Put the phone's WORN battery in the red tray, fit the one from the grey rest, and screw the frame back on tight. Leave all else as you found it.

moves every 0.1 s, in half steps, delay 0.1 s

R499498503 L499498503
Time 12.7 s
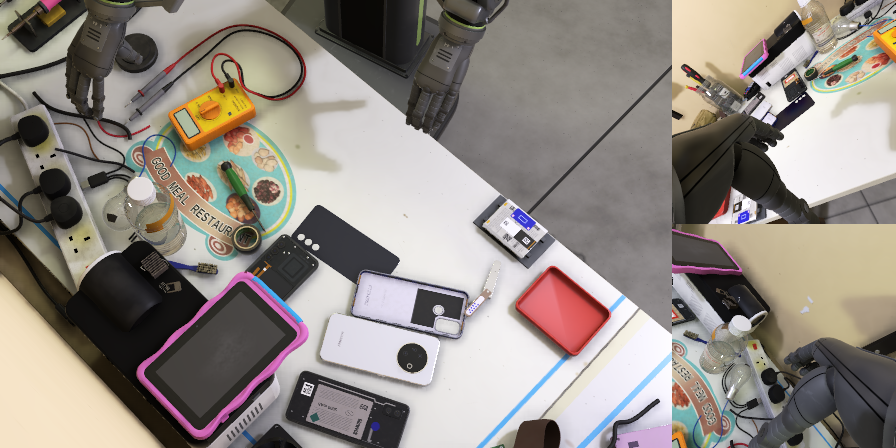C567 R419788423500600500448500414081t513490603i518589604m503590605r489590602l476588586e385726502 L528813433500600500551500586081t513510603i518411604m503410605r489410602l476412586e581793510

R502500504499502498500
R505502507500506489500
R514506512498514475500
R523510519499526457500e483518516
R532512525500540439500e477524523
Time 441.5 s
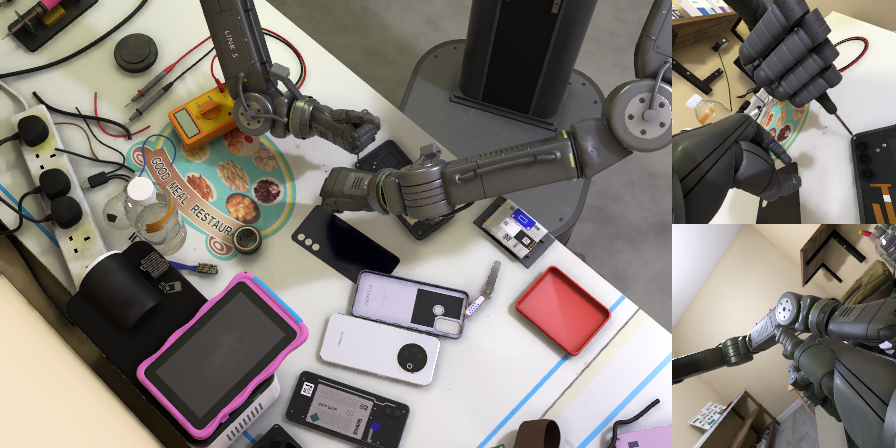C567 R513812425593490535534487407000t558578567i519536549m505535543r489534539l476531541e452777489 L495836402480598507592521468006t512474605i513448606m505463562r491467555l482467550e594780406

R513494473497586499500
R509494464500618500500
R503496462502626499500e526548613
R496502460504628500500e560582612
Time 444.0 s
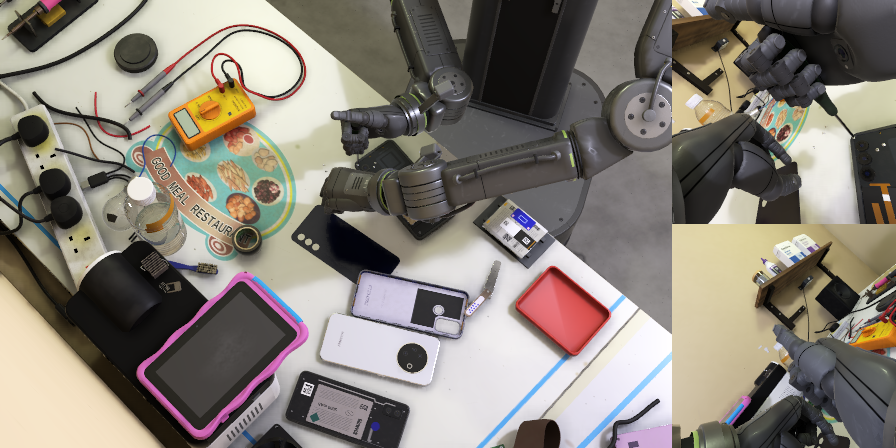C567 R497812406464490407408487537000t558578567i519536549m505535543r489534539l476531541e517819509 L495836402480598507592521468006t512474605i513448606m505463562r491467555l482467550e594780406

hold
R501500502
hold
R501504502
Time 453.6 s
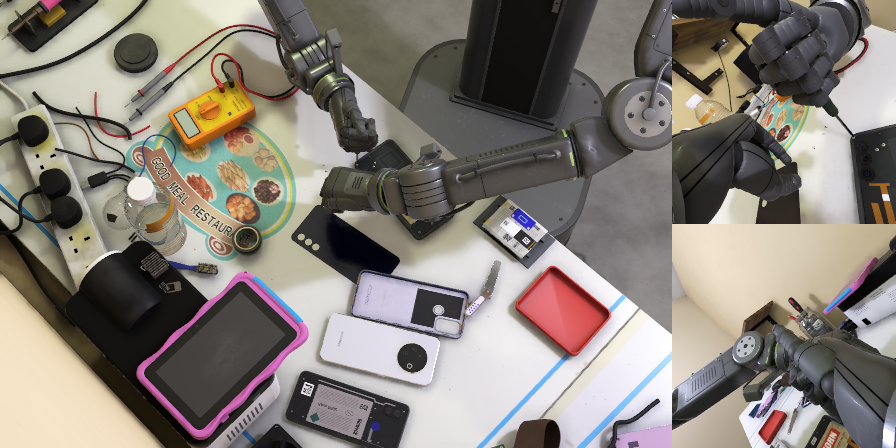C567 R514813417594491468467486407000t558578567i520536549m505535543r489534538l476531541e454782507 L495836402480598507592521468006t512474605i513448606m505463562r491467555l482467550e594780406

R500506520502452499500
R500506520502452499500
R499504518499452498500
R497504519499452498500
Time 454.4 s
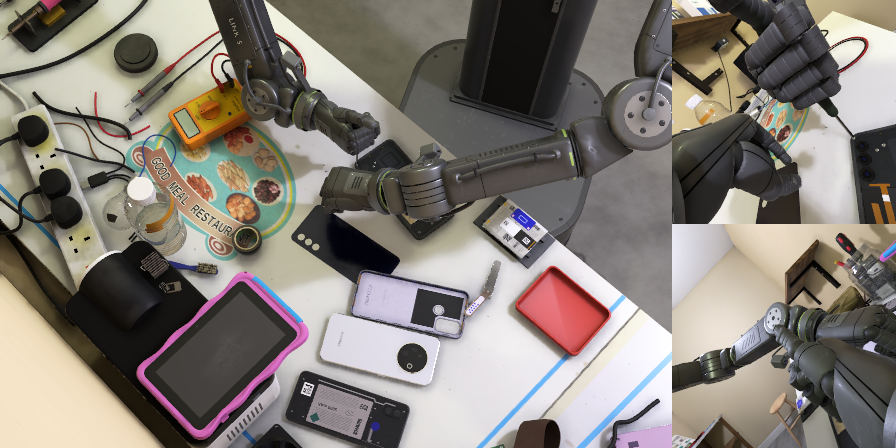C567 R514813424597491523521486403000t558578567i520536549m505535543r489534539l476531541e452777492 L495836402480598507592521468006t512474605i513448606m505463562r491467555l482467550e594780406

R497500508502476499500
R500496504
R502492504501496497500
R502490504
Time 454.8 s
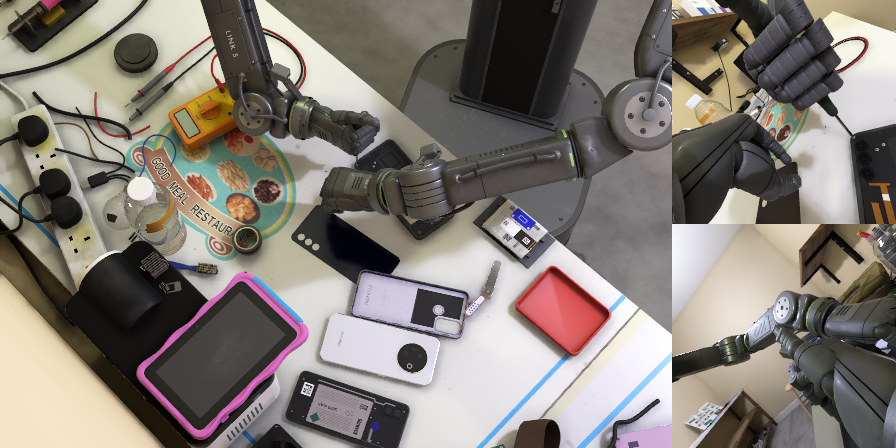C567 R513813425593491535534487407000t558578567i520536549m505535543r489534538l476531541e453777489 L495836402480598507592521468006t512474605i513448606m505463562r491467555l482467550e594780406

hold
hold
hold
hold
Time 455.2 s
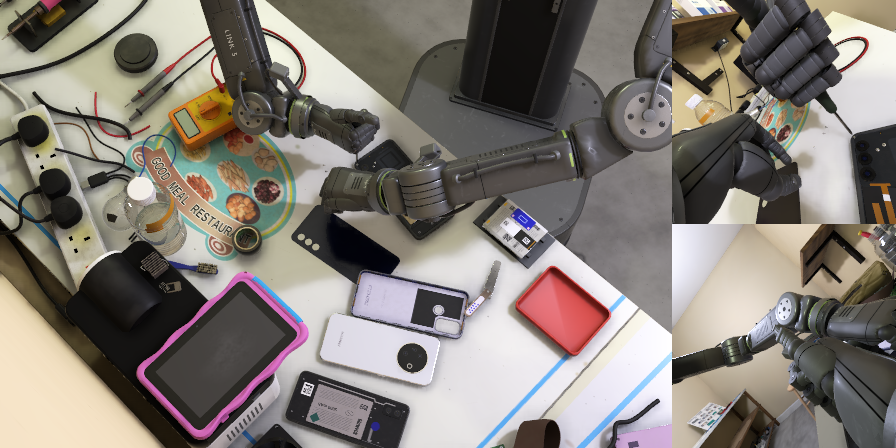C567 R513812426593490535534487407000t558578567i520536549m505535543r489534538l476531541e453777489 L495836402480598507592521468006t512474605i513448606m505463562r491467555l482467550e594780406

R507496486500542500500
R512494471499586498500
R511494463499618498500
R505496461500626500500
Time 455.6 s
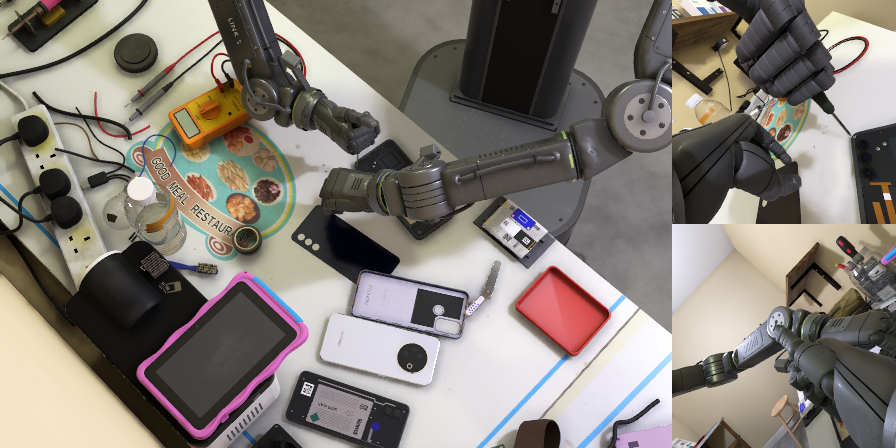C567 R514811420599489497496485401000t558578567i520536549m505535543r489534538l476531541e452778500 L495836402480598507592521468006t512474605i513448606m505463562r491467555l482467550e594780406

R496500460504628500500e561584613
R490504461504628500500e607618611
R480506467506628500500e654638598
R469506472506630500500e692642571
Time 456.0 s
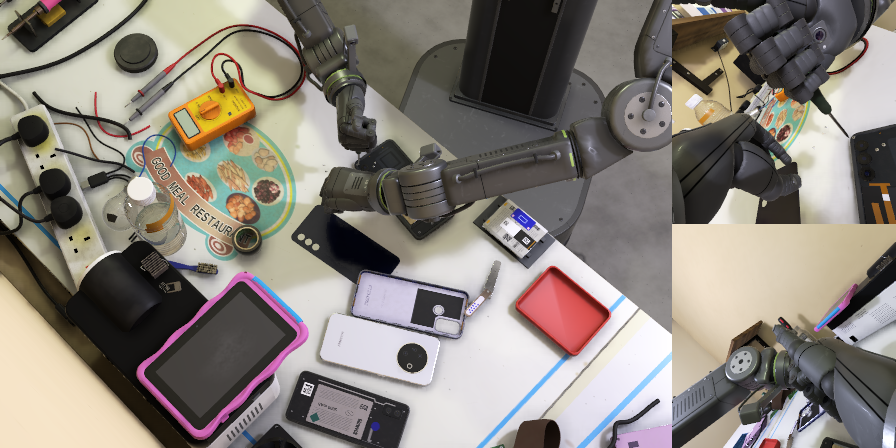C567 R512810410571488431430485430000t558578567i520536549m505535543r489534538l476531541e467796518 L495836402480598507592521468006t512474605i513448606m505463562r491467555l482467550e594780406

R459508480506632498500e713628532
R456508484506634498500e720608486
R456508493504634498500e714582443
R460508497504626498500e691554413
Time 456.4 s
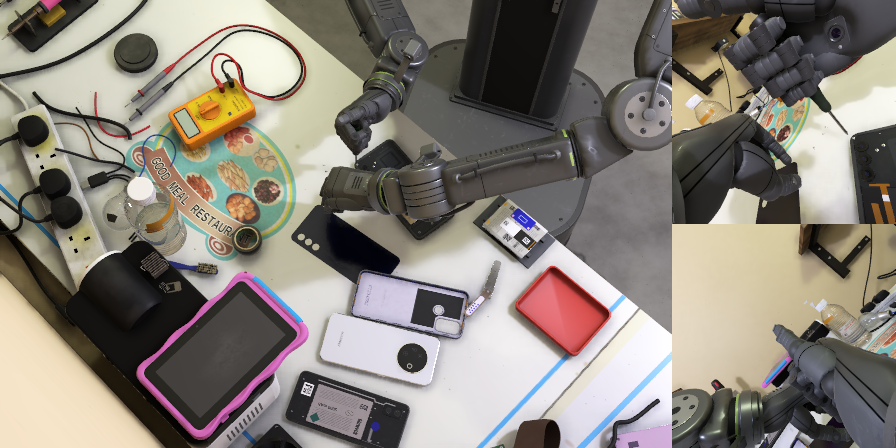C567 R502811406503489401401486499000t558578567i520536549m505535543r489534538l476531541e502815519 L495836402480598507592521468006t512474605i513448606m505463562r491467555l482467550e594780406

R475506502503590497500
R490504502501548497500
R499504503
R499504503
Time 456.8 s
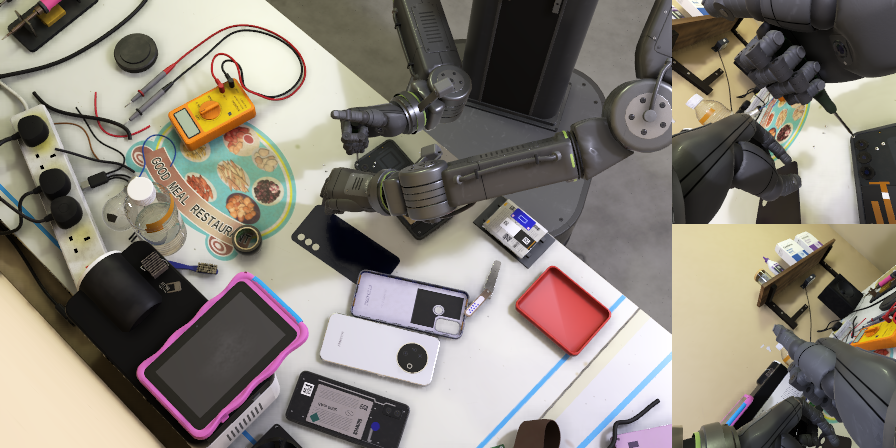C567 R498812406465490407408487537000t558578567i520536549m505535543r489534538l476531541e518819510 L495836402480598507592521468006t512474605i513448606m505463562r491467555l482467550e594780406

R499504503
R501504502
hold
hold
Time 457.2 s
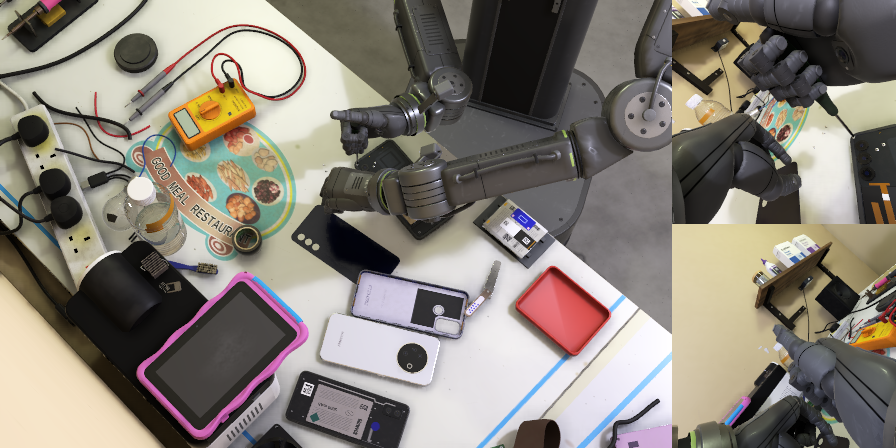C567 R497813406464490407408487537000t558578567i520536549m505535543r489534538l476531541e519819510 L495836402480598507592521468006t512474605i513448606m505463562r491467555l482467550e594780406

hold
R501504502
R503504501
R505506502500492500500
R509504501500482500500
R512504502498470501500
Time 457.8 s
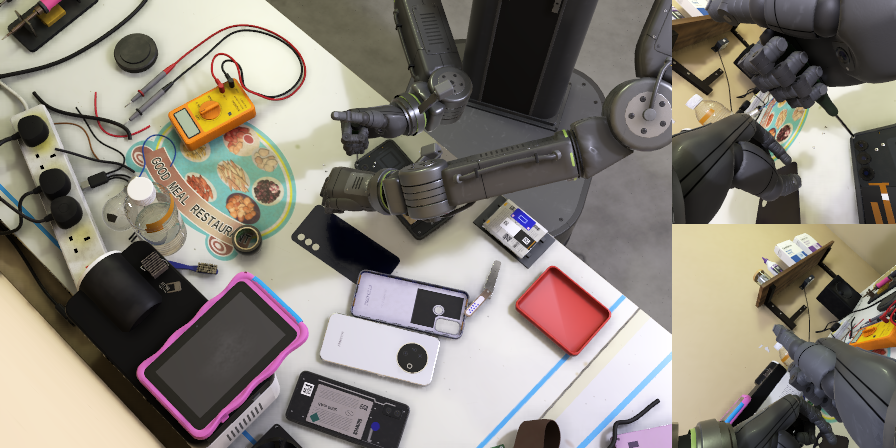C567 R498813406468491406407486533000t558578567i520536549m505535543r489534539l476531541e517818511 L495836402480598507592521468006t512474605i513448606m505463562r491467555l482467550e594780406

R514504503497460499500
R519504503497452499500
R521504504497444499500
R525504507498434501500
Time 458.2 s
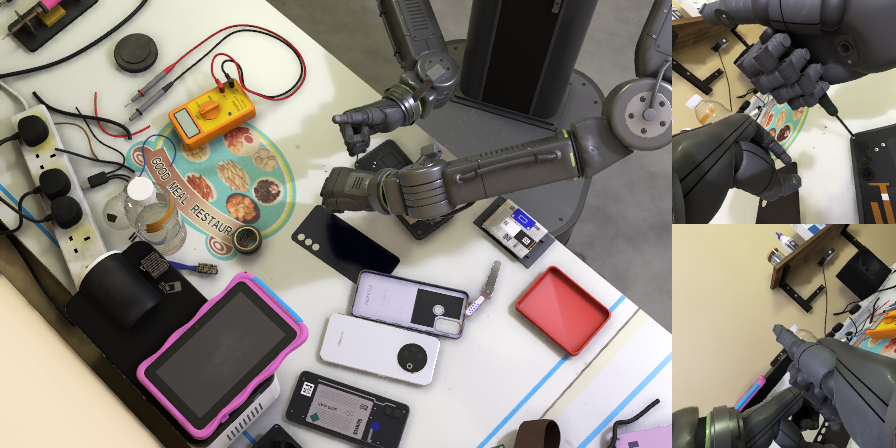C567 R501813406493491401401487508000t558578567i520536549m505535543r489534539l476531541e507816517 L495836402480598507592521468006t512474605i513448606m505463562r491467555l482467550e594780406

R526504511500426500500
R528504514499420498500e366444526
R529504516497418499500e359434509
R526504520497416499500
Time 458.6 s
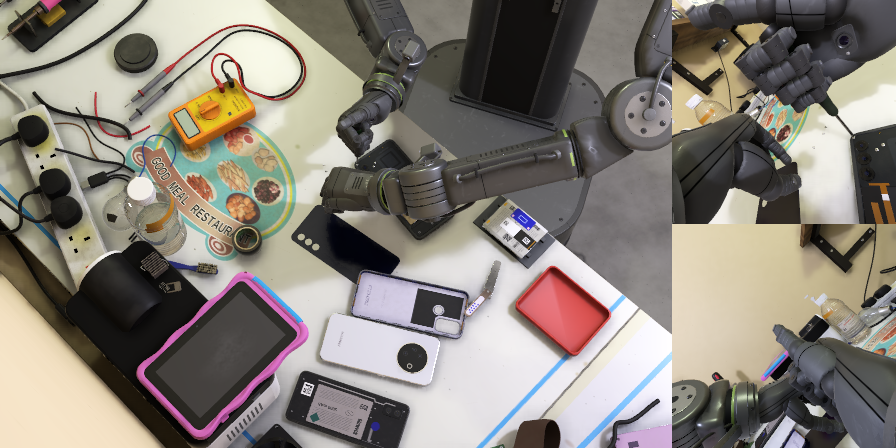C567 R507813408537490407407486465000t558578567i520536549m505535543r489534538l476531541e486808523 L495836402480598507592521468006t512474605i513448606m505463562r491467555l482467550e594780406

R525504522500416500500
R521504524502418499500
R516506523502420499500
R512506523502426499500
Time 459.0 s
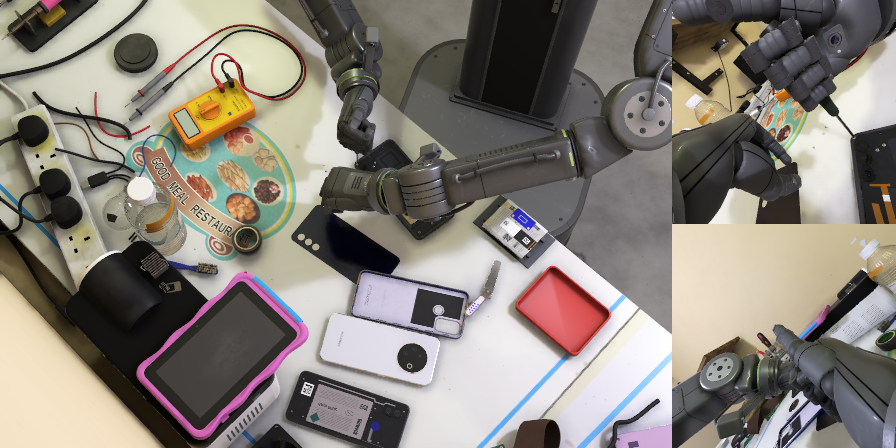C567 R512813412575490435434486426000t558578567i520536549m505535543r489534538l476531541e465794518 L495836402480598507592521468006t512474605i513448606m505463562r491467555l482467550e594780406

R509506522502434499500
R507504521501442497500
R504504520499448498500
R502504521499450498500
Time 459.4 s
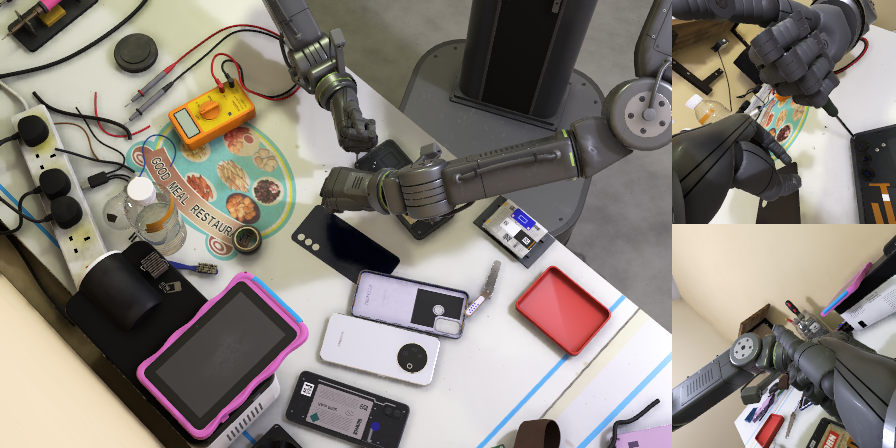C567 R514813416593491465464487408000t558578567i520536549m505535543r489534538l476531541e455783509 L495836402480598507592521468006t512474605i513448606m505463562r491467555l482467550e594780406

R501506519499450498500
R501506519502452499500
R501506517502452499500
R499506518502452499500
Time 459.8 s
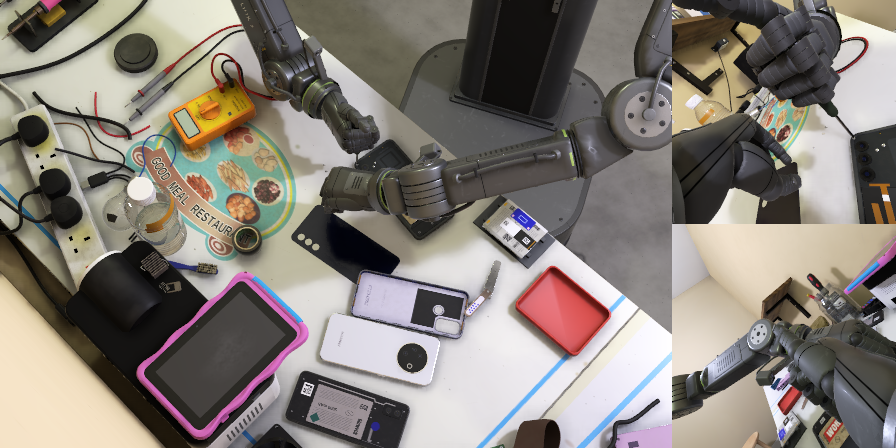C567 R515813420599491492491487401000t558578567i520536549m505535543r489534539l476531541e452779501 L495836402480598507592521468006t512474605i513448606m505463562r491467555l482467550e594780406

R497504519501452497500
R495504519501452497500
R494506518501452497500
R495506515502456499500
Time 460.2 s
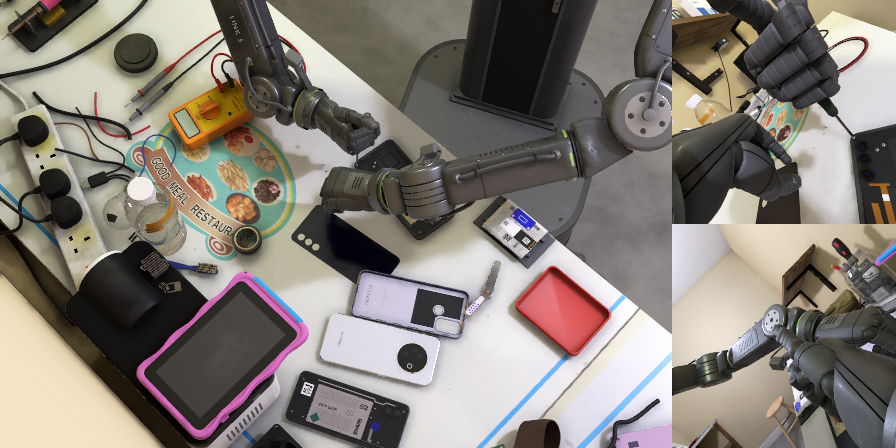C567 R514813423598491519518487403000t558578567i520536549m505535543r489534539l476531541e452777494 L495836402480598507592521468006t512474605i513448606m505463562r491467555l482467550e594780406

R496504512502464499500
R497500508502476499500
R500496504501488497500
R502494504
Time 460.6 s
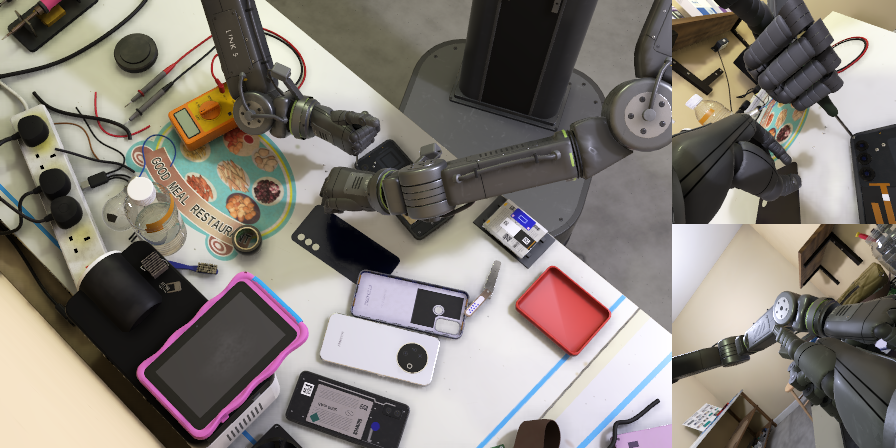C567 R513813425593491535534487407000t558578567i520536549m505535543r489534539l476531541e453777489 L495836402480598507592521468006t512474605i513448606m505463562r491467555l482467550e594780406

R503490503
hold
hold
hold
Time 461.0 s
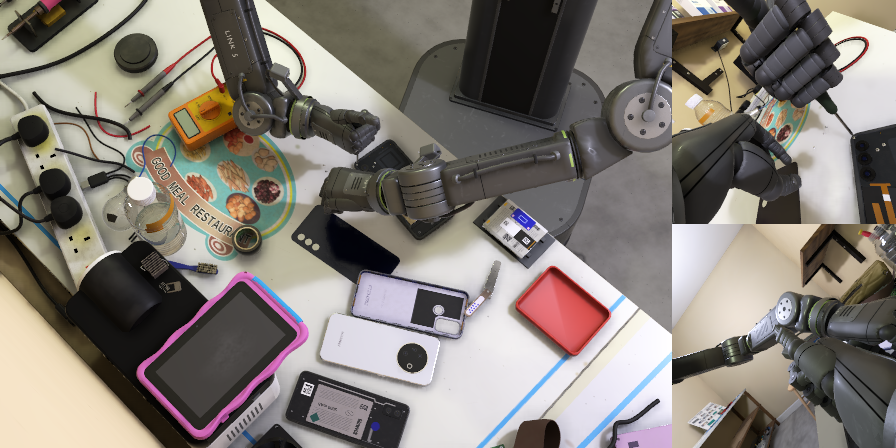C567 R513812426593490535534487407000t558578567i520536549m505535543r489534538l476531541e453777489 L495836402480598507592521468006t512474605i513448606m505463562r491467555l482467550e594780406

hold
R505496487500542500500
R510494472499586498500
R508494462500618500500
R505496461500628500500e526548615
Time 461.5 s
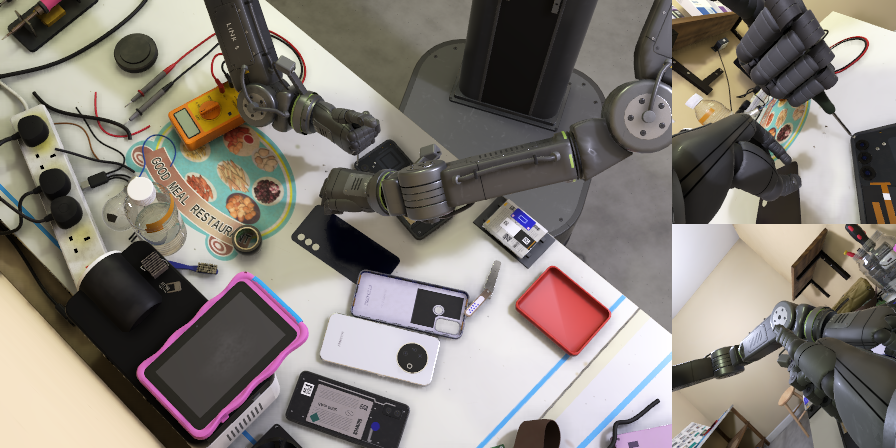C567 R514811421599489507505485401000t558578567i520536549m505535543r489534538l476531541e452778500 L495836402480598507592521468006t512474605i513448606m505463562r491467555l482467550e594780406

R496500460503628501500e562584613
R491504463504628500500e607620611
R480506467506628500500e655640600
R469506472506630498500e692642571
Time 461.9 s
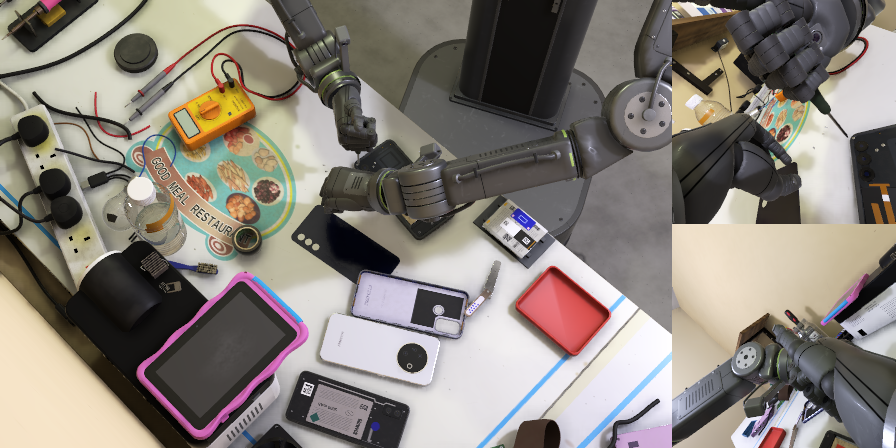C567 R513810411577488438436485424000t558578567i520536549m505535543r489534538l476531541e467796518 L495836402480598507592521468006t512474605i513448606m505463562r491467555l482467550e594780406

R459508480506632498500e712628530
R456508484506634498500e719608484
R455508491506634498500
R459508495504626498500
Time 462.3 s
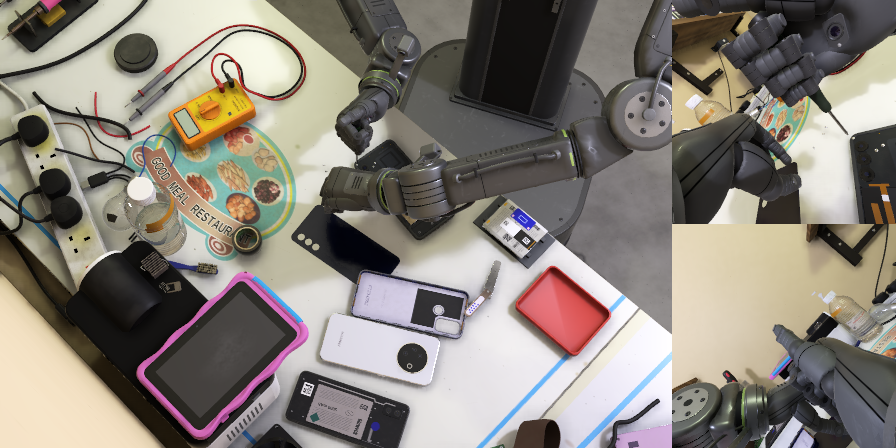C567 R504811406512488401402486489000t558578567i520536549m505535543r489534538l476531541e502815519 L495836402480598507592521468006t512474605i513448606m505463562r491467555l482467550e594780406

R475506502502590499500
R490504502
R497504503
R499504503
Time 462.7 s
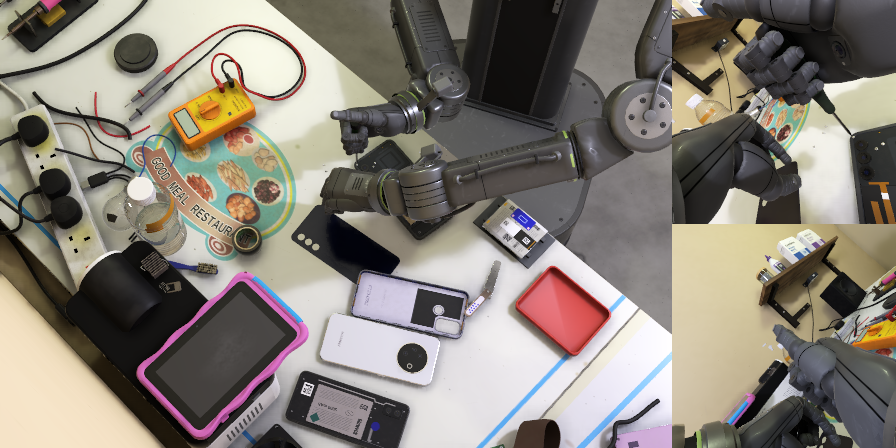C567 R498812406465490407408486536000t558578567i520536549m505535543r489534538l476531541e518819510 L495836401480598507592521468006t512474605i513448606m505463562r491467555l482467550e594780406

R501504502499502498500
R503504501
hold
hold
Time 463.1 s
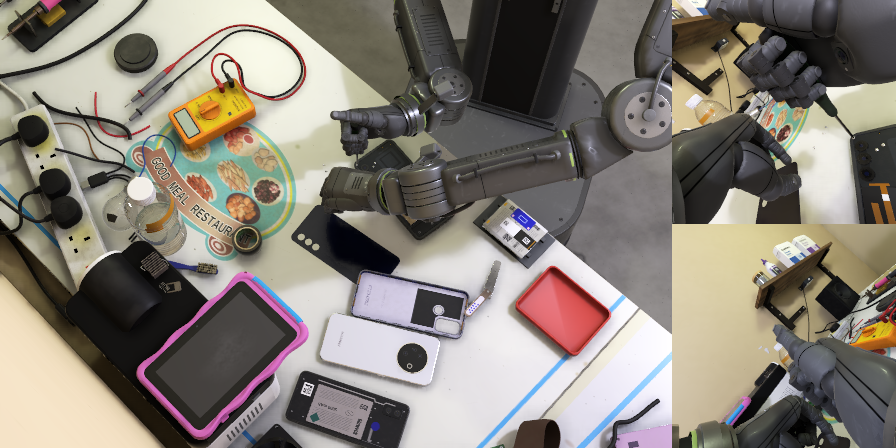C567 R497813406464490407408487537000t558578567i520536549m505535543r489534538l476531541e519819509 L495836402480598507592521468006t512474605i513448606m505463562r491467555l482467550e594780406

R501498502500500500500
R501494502
R501492502
hold
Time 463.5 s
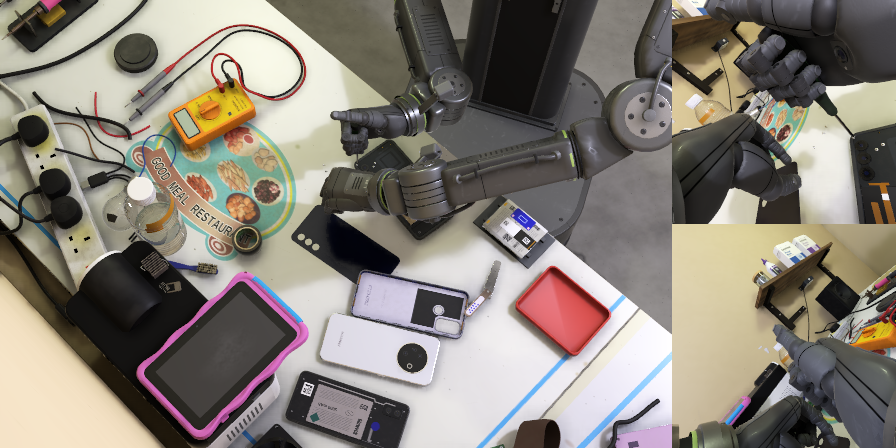C567 R497813406464490407408487537000t558578567i520536549m505535543r489534538l476531541e519819509 L495836402480598507592521468006t512474605i513448606m505463562r491467555l482467550e594780406

hold
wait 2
R501500502
R501502502
R501504502
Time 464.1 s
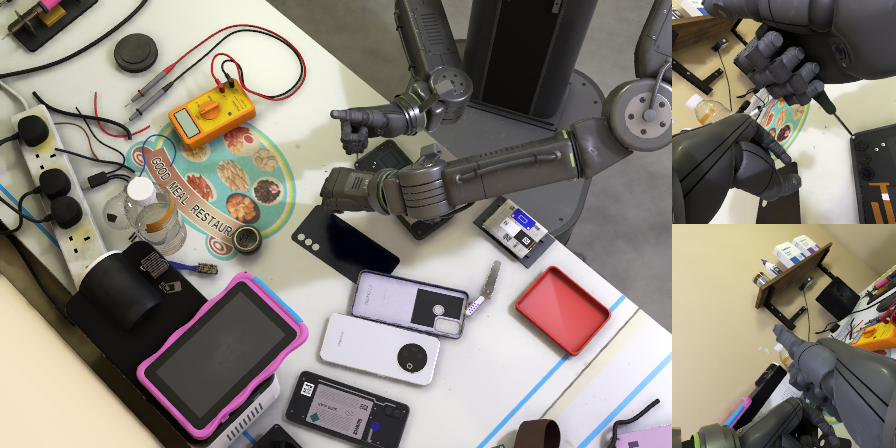C567 R497812406464490407408487537000t558578567i520536549m505535543r489534538l476531541e519819509 L495836402480598507592521468006t512474605i513448606m505463562r491467555l482467550e594780406

R501504502
R501504502
hold
hold
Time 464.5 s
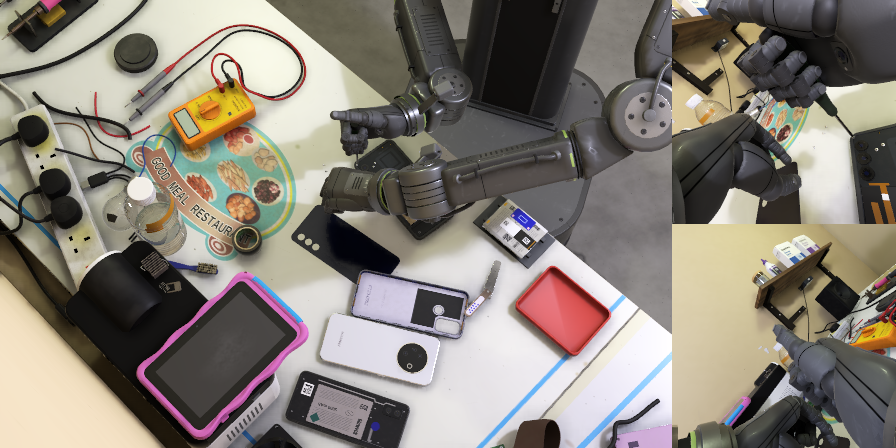C567 R497813406464490407408487537000t558578567i520536549m505535543r489534538l476531541e519819509 L495836402480598507592521468006t512474605i513448606m505463562r491467555l482467550e594780406

R502504504
R502504504500498500500
R505506502500490500500
R507504501500482500500
R512504502498470501500
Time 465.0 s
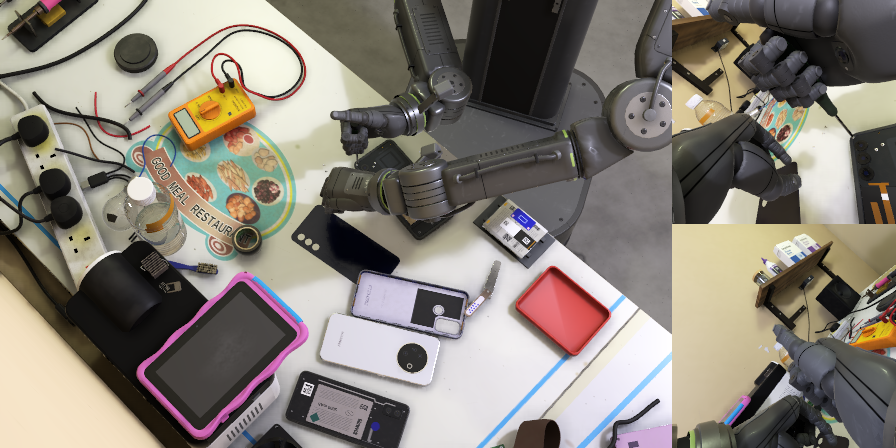C567 R498813406467490406407487534000t558578567i520536549m505535543r489534539l476531541e517818511 L495836402480598507592521468006t512474605i513448606m505463562r491467555l482467550e594780406

R514504503498462501500
R519504505498452501500
R522504506500444500500e411478542
R523504508500434500500
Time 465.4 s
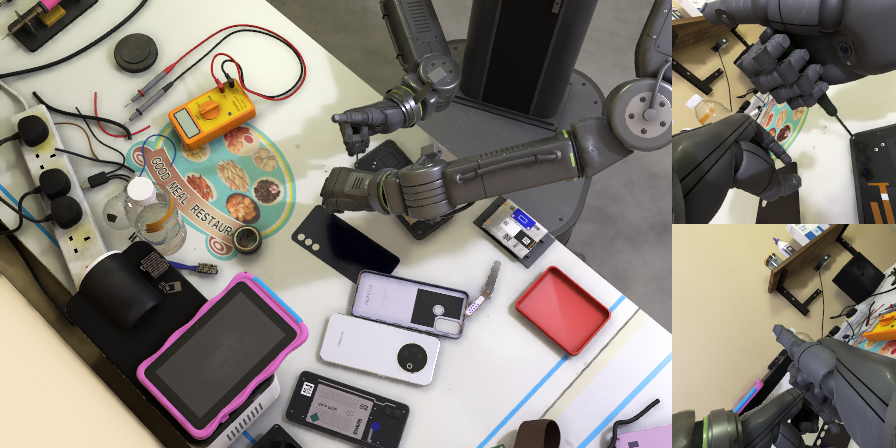C567 R501813406489490401402486512000t558578567i520536549m505535543r489534539l476531541e507816517 L495836402480598507592521468006t512474605i513448606m505463562r491467555l482467550e594780406

R525504509499428498500
R528504514499422498500
R527504517498418501500
R526504520498414501500
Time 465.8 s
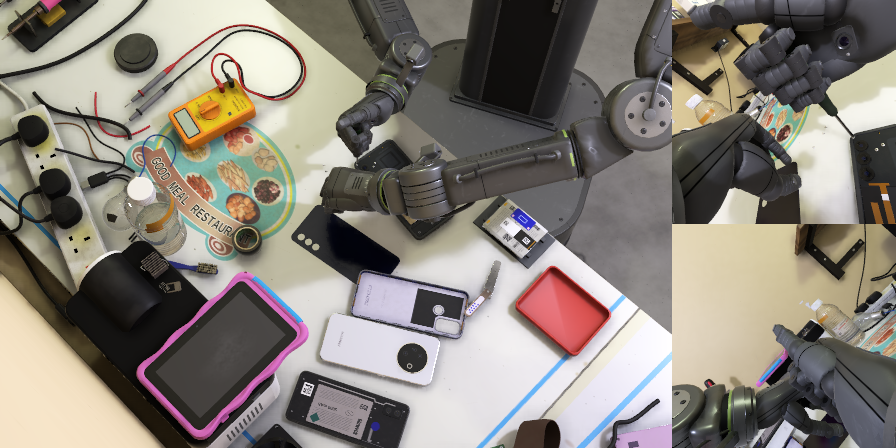C567 R506813407530490405405487471000t558578567i520536549m505535543r489534539l476531541e486808523 L495836402480598507592521468006t512474605i513448606m505463562r491467555l482467550e594780406

R525504522500414500500
R521504524502418499500
R516506523502422499500
R512506523502428499500
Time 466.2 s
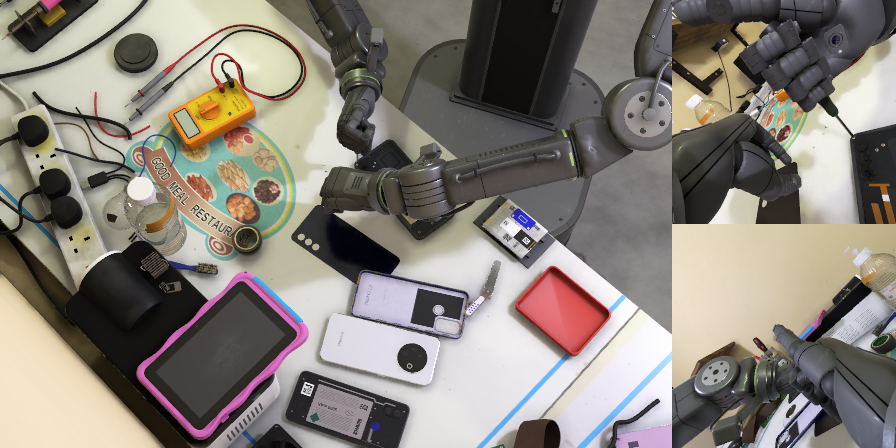C567 R512813411571490431430486430000t558578567i520536549m505535543r489534538l476531541e465794518 L495836402480598507592521468006t512474605i513448606m505463562r491467555l482467550e594780406

R509506522502434499500
R507504521502442499500
R504504520502446499500
R501504519499450498500
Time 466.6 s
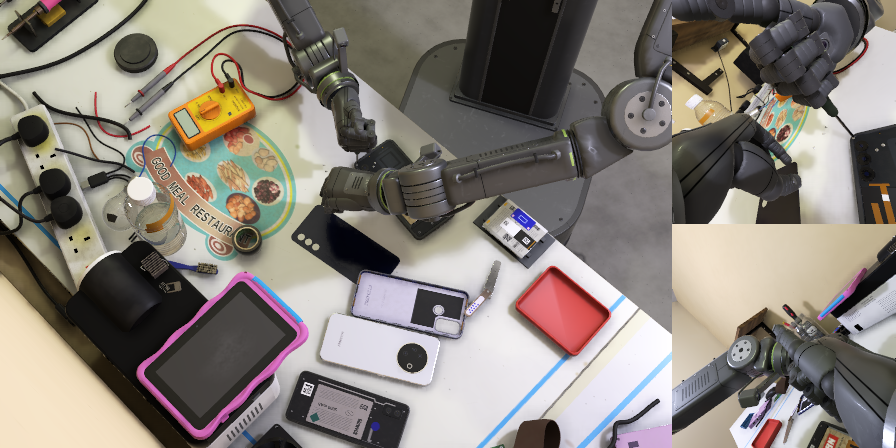C567 R514813415592491461460486409000t558578567i520536549m505535543r489534538l476531541e455783509 L495836402480598507592521468006t512474605i513448606m505463562r491467555l482467550e594780406

R501504519499450498500
R501504519499452498500
R499506518502452499500
R499506518502452499500
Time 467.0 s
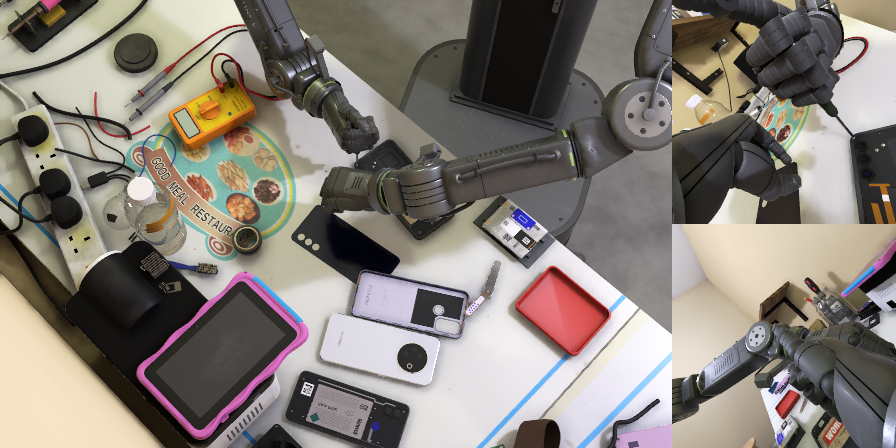C567 R514813419599490488487486402000t558578567i520536549m505535543r489534539l476531541e452779501 L495836402480598507592521468006t512474605i513448606m505463562r491467555l482467550e594780406

R497506519502452499500
R496506517502452499500
R494506518502452499500
R494504516502458499500
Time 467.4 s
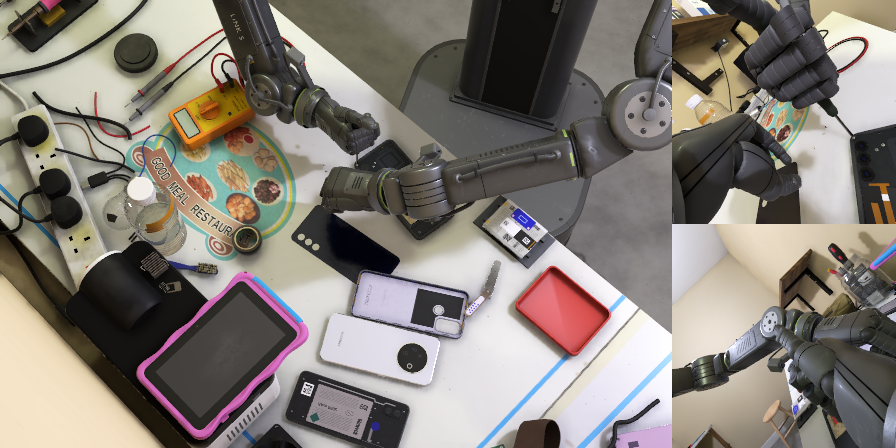C567 R514813423598491516515487402000t558578567i520536549m505535543r489534539l476531541e452777494 L495836402480598507592521468006t512474605i513448606m505463562r491467555l482467550e594780406

R495504513501464497500
R497500508501476497500
R500496506
R502492504
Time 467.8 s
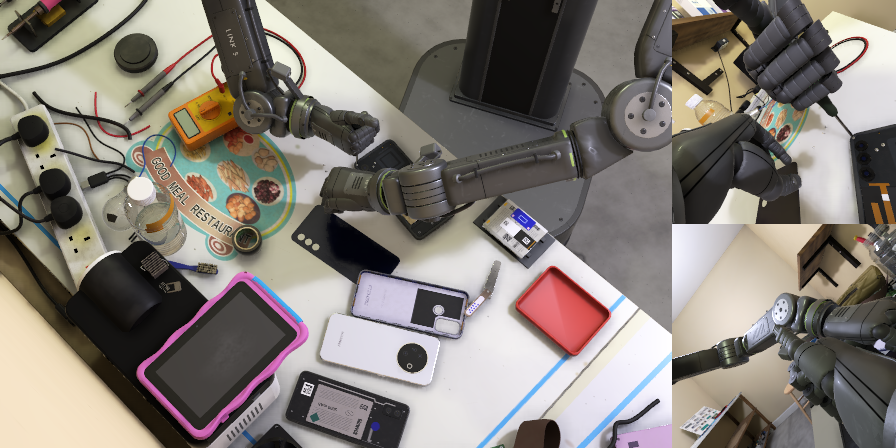C567 R513813425594491534533487407000t558578567i520536549m505535543r489534539l476531541e453777489 L495836402480598507592521468006t512474605i513448606m505463562r491467555l482467550e594780406

R503490501
R503490501
hold
hold
